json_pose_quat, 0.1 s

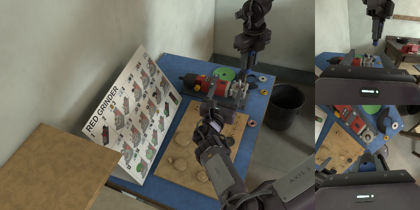R 371 -174 225, -3 3 -100, -64 -77 -1, 33. L 412 -54 192, 0 -100 1, -100 0 0, 75. Base. Camera 269 607 898, 36 -55 -75, -90 -43 -12
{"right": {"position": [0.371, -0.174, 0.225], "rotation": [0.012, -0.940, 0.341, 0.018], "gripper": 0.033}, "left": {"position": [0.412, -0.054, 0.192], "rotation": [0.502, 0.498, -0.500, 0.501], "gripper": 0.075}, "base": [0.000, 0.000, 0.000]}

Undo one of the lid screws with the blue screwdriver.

{"right": {"rotation": [0.016, -0.824, 0.565, 0.015], "gripper": 0.000}}
